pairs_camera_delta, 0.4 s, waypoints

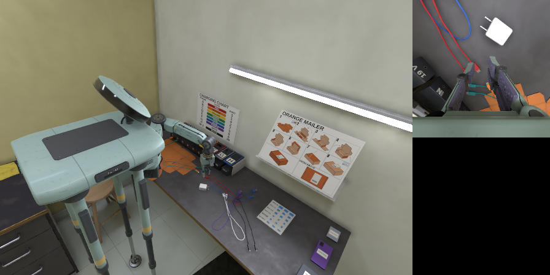R -2 237 1423, -8 84 54, -94 12 -32, 28. Base. Camera 1808, 8 -83 -55

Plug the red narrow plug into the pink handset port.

position x=-5 y=-21 z=+30 rotation rx=+2.2 ry=-25.5 rz=-16.6 | base forward=+0 left=+0 turn_left=+0.0
